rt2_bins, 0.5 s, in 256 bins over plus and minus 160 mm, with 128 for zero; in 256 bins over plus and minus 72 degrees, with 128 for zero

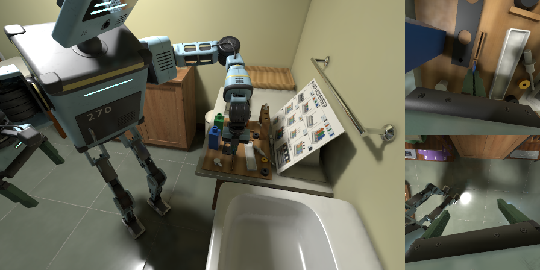R 363 -274 296, 10 12 -99, 75 -66 -1, 110. L 490 325 41, 0 0 -100, 84 54 0, 2. Base. Camera 823 -210 657, -54 54 -64, 72 70 -1

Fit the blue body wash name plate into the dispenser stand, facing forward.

0 128 128 128 128 128 128 0 126 133 180 128 128 128 254 128 128 128
